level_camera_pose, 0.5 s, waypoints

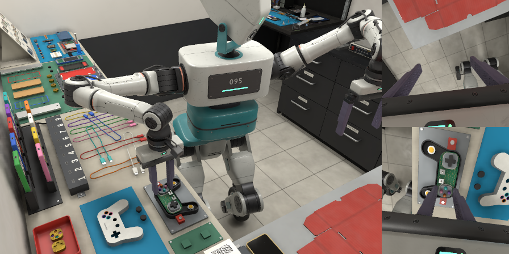R -86 720 703, 0 100 0, -87 0 -49, 39. L 540 591 842, 0 100 0, -96 0 -29, 128. Base. Camera 766, 0 57 82, 100 0 0
R478680426500600500413500451039 L635648460500600500404500471128 B500500500

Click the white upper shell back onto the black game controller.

R475670422500600500413500451072
